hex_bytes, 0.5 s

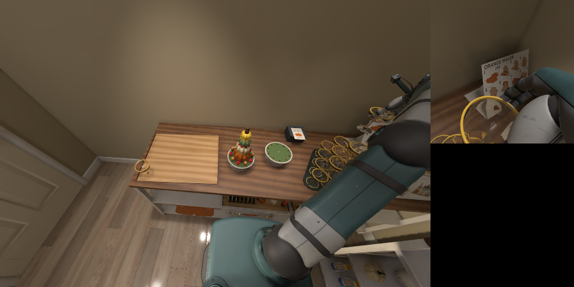R 736 401 504, -9 95 29, 96 0 28, 74, tips 15 4 124, 21 93 126, 4 93 125. Base. Camera 858, 0 77 64, 100 0 0

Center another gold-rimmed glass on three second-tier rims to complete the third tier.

60F87CCF67F180883060F800800800800800800800800800800800800
